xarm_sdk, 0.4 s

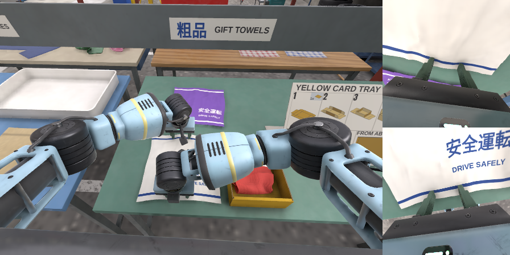R 357 61 819, 10 0 -99, 2 -100 0, 56. L 604 69 821, 23 1 -97, -2 100 0, 58. Base. Camera 143 4 1396, 66 3 -75, 5 -100 0
right.set_servo_cartesian([356.8, 61.2, 818.5, 179.9, -6.0, 1.0])
right.set_gripper_position(433)
left.set_servo_cartesian([604.5, 69.2, 820.8, 179.7, 13.3, -178.7])
left.set_gripper_position(446)
base.move(0.0, 0.0, 0.0)

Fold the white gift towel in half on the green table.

right.set_servo_cartesian([357.9, 61.1, 812.9, 179.9, -6.0, 1.0])
left.set_servo_cartesian([606.2, 68.9, 815.1, 179.7, 13.3, -178.7])
base.move(-0.2, 0.0, 0.0)
